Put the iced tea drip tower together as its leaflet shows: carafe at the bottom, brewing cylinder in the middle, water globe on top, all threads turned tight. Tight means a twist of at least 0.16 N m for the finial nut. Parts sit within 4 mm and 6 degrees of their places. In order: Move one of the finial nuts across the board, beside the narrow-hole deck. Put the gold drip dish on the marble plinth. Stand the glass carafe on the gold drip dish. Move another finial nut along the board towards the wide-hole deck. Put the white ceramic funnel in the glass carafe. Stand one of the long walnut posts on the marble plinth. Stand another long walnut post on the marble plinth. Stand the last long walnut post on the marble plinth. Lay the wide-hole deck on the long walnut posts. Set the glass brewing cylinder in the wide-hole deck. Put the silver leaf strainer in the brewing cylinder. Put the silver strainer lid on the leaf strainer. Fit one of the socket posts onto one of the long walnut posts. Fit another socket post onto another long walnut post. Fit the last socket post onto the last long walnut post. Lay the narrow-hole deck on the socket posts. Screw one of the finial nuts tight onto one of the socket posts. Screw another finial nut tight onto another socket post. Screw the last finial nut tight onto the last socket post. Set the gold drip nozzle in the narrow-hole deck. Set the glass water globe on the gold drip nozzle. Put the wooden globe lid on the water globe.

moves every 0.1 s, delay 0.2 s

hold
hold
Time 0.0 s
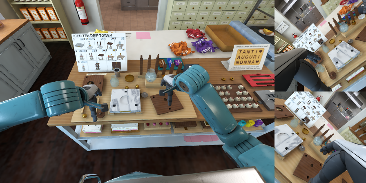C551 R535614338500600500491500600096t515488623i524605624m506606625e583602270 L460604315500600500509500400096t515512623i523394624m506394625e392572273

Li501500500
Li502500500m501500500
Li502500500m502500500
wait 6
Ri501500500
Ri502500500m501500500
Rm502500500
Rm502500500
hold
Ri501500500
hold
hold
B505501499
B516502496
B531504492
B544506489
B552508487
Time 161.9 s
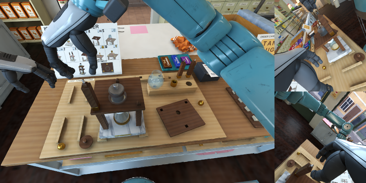C551 R470546306500600500400500496038t515521624i524573626m506573625e552538309 L416579319500600500406500465067t515494624i524413625m506413625e370546248

R535506530500512500500
R540512534500515500500
R543517537500518500500
R545520539500519500500
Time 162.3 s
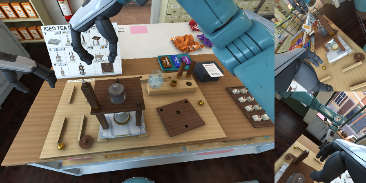C551 R482547316500600500401500510039t515520624i524574626m506574625e566541310 L416579319500600500406500465067t515494624i524413625m506413625e370546248

R546521540500520499500
R546522540500521499500
R546522539500522500500
R546521539501523500500e532508487
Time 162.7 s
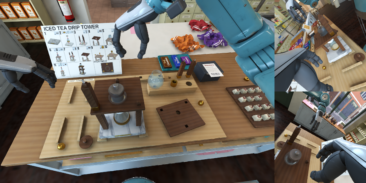C551 R501555333500600499408500538039t515520624i524574626m506574625e582547306 L416579319500600500406500465067t515494624i524413625m506413625e369546248

R546521539501523499500e528505487
R546521539500523499500
R545522539500522500500
R546522540501522500500
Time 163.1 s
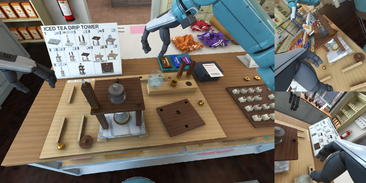C551 R521565350500600500425500567039t515520624i524574626m506574625e594551301 L416579319500600500406500465067t515494624i524413625m506413625e369546248

R546521540501522500500
R546521539500521500500
R544523538500520499500
R542524537501519499500
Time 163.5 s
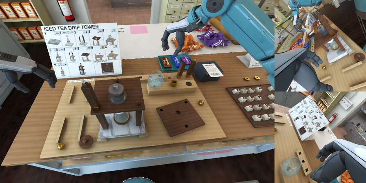C551 R541574367499600499451500587039t515520624i524574626m506574625e599553297 L416580319500600500406500465067t515494624i524413625m506413625e369546248

R538524534501517499500
R534525529501514500500
R527527524501512500500
R521530519501510499500
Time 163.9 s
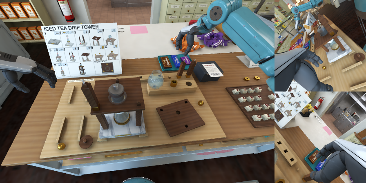C551 R559584382500600499476501597039t515520624i524574626m506574625e598555298 L416580319500600500406500465067t515494624i524413625m506413625e369546248

R513532513501507499500
R506535507501504500500e497511499
R502532502501502500500
R500525500500501500500
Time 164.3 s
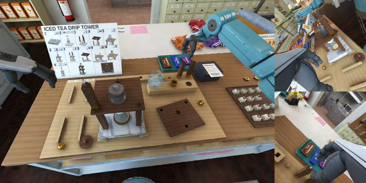C551 R567597389500600500489500599039t515520624i524574626m506574625e595559298 L416580319500600500406500465067t515494624i524413625m506413625e370546248

R499515500
R499506500
hold
R500500500
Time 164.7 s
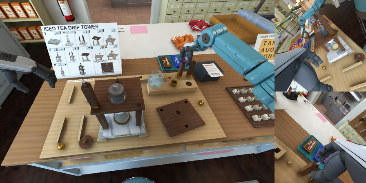C551 R567606389500600499490500599039t515520624i524574626m506574625e595562297 L416579319500600500406500465067t515494624i524413625m506413625e370546248

hold
R500502500
R500506500
R499510500
R499513500
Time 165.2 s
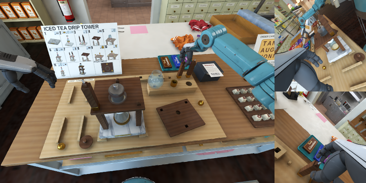C551 R567608389500600500490500599039t515520624i524574626m506574625e595562297 L416579319500600500406500465067t515494624i524413625m506413625e369546248

R500513500
R500511500
R500508500t500506500i500493500m500495500
R500504500t500511500i500488500m500489500
